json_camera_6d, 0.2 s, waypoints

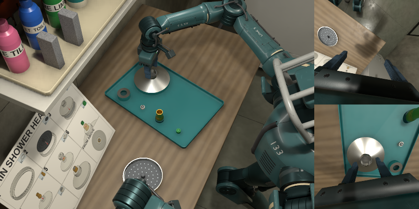R -22 -130 1502, 1 59 81, -37 75 -54, 53. L -46 305 963, 1 58 81, -10 81 -58, 110. Base. Camera 1221, -1 -58 -81
{"right": {"position": [-0.022, -0.130, 1.502], "rotation": [0.929, 0.293, -0.225, -0.369, 0.755, -0.542], "gripper": 0.053}, "left": {"position": [-0.046, 0.305, 0.963], "rotation": [0.995, 0.074, -0.067, -0.099, 0.810, -0.578], "gripper": 0.110}, "base": [0.000, 0.000, 0.000]}

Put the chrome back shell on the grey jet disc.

{"right": {"position": [-0.020, -0.123, 1.516], "rotation": [0.929, 0.293, -0.225, -0.369, 0.755, -0.542], "gripper": 0.053}, "left": {"position": [-0.047, 0.305, 0.963], "rotation": [0.995, 0.074, -0.067, -0.099, 0.810, -0.578], "gripper": 0.110}, "base": [0.000, 0.000, 0.000]}
